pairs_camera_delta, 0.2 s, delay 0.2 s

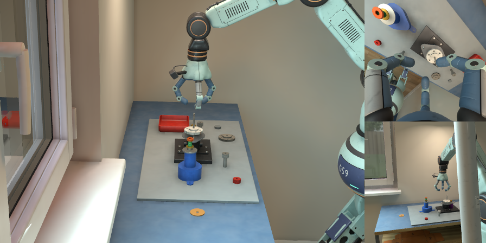R 40 -49 1891, -3 94 34, -14 -35 93, 47, tips 0 -31 132, 28 16 133, -27 16 132. Base. Camera 781, 3 -94 -34

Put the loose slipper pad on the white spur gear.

position x=+0 y=+55 z=-95 rotation rx=-0.1 ry=+2.3 rz=+0.5 grip=+1 thumb thumb_x=+0 thumb_y=+0 thumb_z=+0 index index_x=+0 index_y=+0 index_z=+0 middle middle_x=-1 middle_y=+0 middle_z=+0 | base forward=+0 left=+0 turn_left=+0.0
